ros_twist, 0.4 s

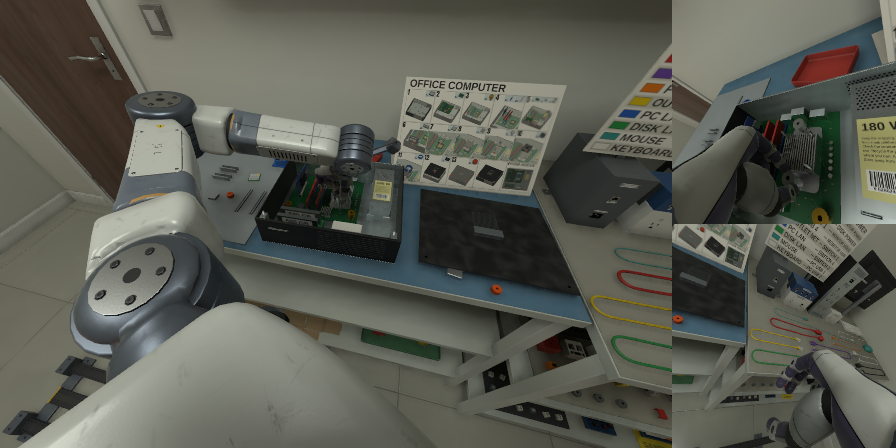R 421 -270 187, 0 0 -100, 100 0 0, 37, tips 15 20 124, 24 73 125, 6 73 125, -10 40 66, -22 39 60. L 465 406 64, 1 -2 -100, -35 -94 2, 5, tips 16 -33 125, 16 -61 125, 6 -45 63, -10 -43 56, -22 -42 50. Base. Head 45 48. Camera 105 56 506, 47 48 -74, 71 -70 0

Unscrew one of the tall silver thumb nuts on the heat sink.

right_twist: {linear: {x: 0.000, y: 0.000, z: 0.000}, angular: {x: 0.00, y: 0.00, z: 0.00}}
right_gripper: {position: 0.037}
right_thumb: {thumb_x: 0.000, thumb_y: 0.000, thumb_z: 0.000}
right_index: {index_x: 0.000, index_y: 0.000, index_z: 0.000}
right_middle: {middle_x: 0.000, middle_y: 0.000, middle_z: 0.000}
right_ring: {ring_x: 0.000, ring_y: 0.000, ring_z: 0.000}
right_little: {little_x: 0.000, little_y: 0.000, little_z: 0.000}
left_twist: {linear: {x: -0.002, y: -0.001, z: 0.030}, angular: {x: 0.00, y: -0.01, z: 0.78}}
left_gripper: {position: 0.006}
left_thumb: {thumb_x: -0.010, thumb_y: 0.043, thumb_z: 0.011}
left_index: {index_x: -0.004, index_y: -0.040, index_z: 0.012}
left_middle: {middle_x: 0.000, middle_y: 0.000, middle_z: 0.000}
left_ring: {ring_x: 0.000, ring_y: 0.000, ring_z: 0.000}
left_little: {little_x: 0.000, little_y: 0.000, little_z: 0.000}
cmd_vel: {linear: {x: 0.000, y: 0.000}, angular: {z: 0.000}}
head: {pan: 0.00, tilt: 0.00}
